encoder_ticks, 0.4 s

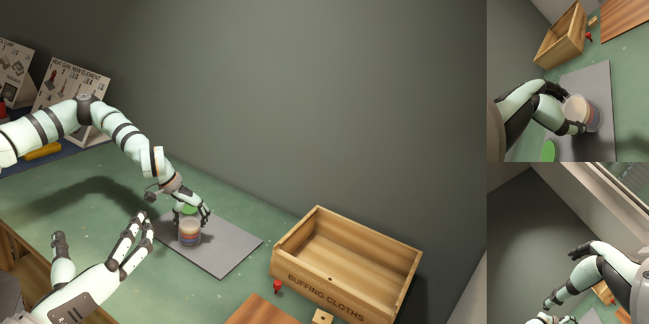R joints 28 63 36 128 -86 44 -114, 438 -258 407, 9 98 15, 96 -12 25, 81, tips 13 -10 103, 18 89 104, 3 90 105. L joints 107 67 -89 104 85 -68 81, 614 162 77, -1 2 -100, -99 16 1, 54, tips 14 -7 105, 17 -75 105, 3 -74 105. Torso joints 133. Base. Camera 481 -625 693, 29 84 -46, 96 -27 10
2362,2767,2463,3501,1066,2547,746,81,13,-10,103,18,89,104,3,90,105,3263,2806,1041,3237,3021,1280,2967,54,14,-7,105,17,-75,105,3,-74,105,133,0,0,2048

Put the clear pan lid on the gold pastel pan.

2364,2769,2461,3500,1065,2545,748,81,13,-10,103,18,89,104,3,90,105,3131,2807,1192,3064,3441,1376,2005,40,16,-43,96,17,-51,102,4,-60,103,133,0,0,2048
